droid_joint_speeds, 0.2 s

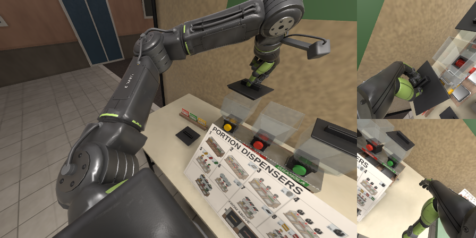R joints 117 88 -83 141 88 -88 53, 330 -298 329, 0 0 -100, 100 1 0, 96, tips 15 -26 115, 21 120 115, 4 120 116, -13 121 113, -28 116 93. L joints 116 35 -88 90 76 -89 39, 556 174 415, 4 26 -97, -99 17 0, 10, tips 15 -31 124, 25 -56 125, 7 -57 125, -10 -43 56, -22 -42 51. Torso joints 401. Base. Head 47 43. Camera 79 60 615, 50 53 -68, 73 -68 0

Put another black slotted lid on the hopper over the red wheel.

[0.00, 0.00, 0.00, 0.00, 0.01, 0.00, 0.00, 0.00, 0.000, 0.000, 0.000, 0.000, 0.000, 0.000, 0.000, 0.000, 0.000, 0.000, 0.000, 0.000, 0.000, 0.000, 0.000, 0.02, -0.80, -0.09, -0.61, -0.07, -0.13, 0.43, 1.00, 0.000, 0.000, 0.000, 0.000, 0.000, 0.000, 0.000, 0.000, 0.000, 0.000, 0.000, 0.000, 0.000, 0.000, 0.000, -0.001, 0.000, 0.000, 0.00, 0.00, 0.00]
